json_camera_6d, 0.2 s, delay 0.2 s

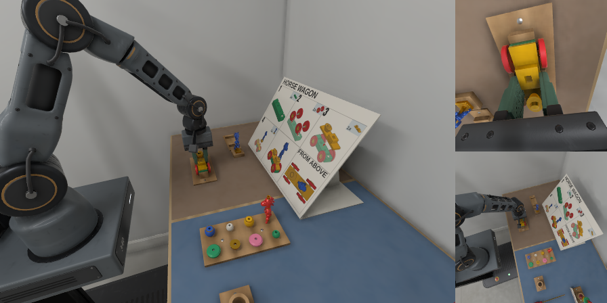R -96 20 729, 7 85 52, -97 18 -16, 25. Base. Camera 441, -7 -85 -52
{"arm": {"position": [-0.096, 0.020, 0.729], "rotation": [0.224, 0.493, -0.841, -0.972, 0.177, -0.156], "gripper": 0.025}, "base": [0.000, 0.000, 0.000]}

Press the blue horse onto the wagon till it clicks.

{"arm": {"position": [-0.097, 0.020, 0.729], "rotation": [0.224, 0.493, -0.841, -0.972, 0.177, -0.156], "gripper": 0.040}, "base": [0.000, 0.000, 0.000]}
